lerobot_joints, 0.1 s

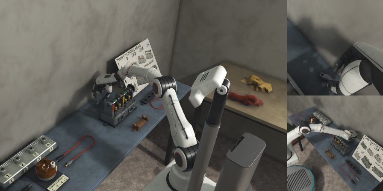R joints 24 49 65 39 54 -98, 829 -175 901, 15 9 -99, 87 46 17, 13, tips 22 42 177, 23 91 178, 8 62 105, -14 57 94, -30 56 85. Torso joints 478. Base. Camera -359 993 2146, 47 -66 -59, -77 -64 9
{"j1.pos": 24.0, "j2.pos": 49.1, "j3.pos": 65.5, "j4.pos": 38.7, "j5.pos": 54.1, "j6.pos": -98.0, "grip.pos": 10, "thumb_x.pos": 21.6, "thumb_y.pos": 41.8, "thumb_z.pos": 176.7, "index_x.pos": 22.8, "index_y.pos": 90.8, "index_z.pos": 178.0, "middle_x.pos": 8.2, "middle_y.pos": 62.1, "middle_z.pos": 105.5, "ring_x.pos": -13.9, "ring_y.pos": 57.4, "ring_z.pos": 94.1, "little_x.pos": -30.1, "little_y.pos": 55.6, "little_z.pos": 84.8, "t1.pos": 478.4, "forward.pos": 0.0, "left.pos": 0.0, "turn_left.pos": 0.0}

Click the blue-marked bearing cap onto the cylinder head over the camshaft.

{"j1.pos": 23.3, "j2.pos": 50.9, "j3.pos": 65.5, "j4.pos": 40.9, "j5.pos": 52.3, "j6.pos": -99.8, "grip.pos": 8, "thumb_x.pos": 21.6, "thumb_y.pos": 44.8, "thumb_z.pos": 176.7, "index_x.pos": 22.8, "index_y.pos": 88.8, "index_z.pos": 178.0, "middle_x.pos": 8.8, "middle_y.pos": 61.8, "middle_z.pos": 105.1, "ring_x.pos": -13.9, "ring_y.pos": 57.3, "ring_z.pos": 94.4, "little_x.pos": -30.2, "little_y.pos": 55.3, "little_z.pos": 85.3, "t1.pos": 478.4, "forward.pos": 0.0, "left.pos": -0.1, "turn_left.pos": 0.0}
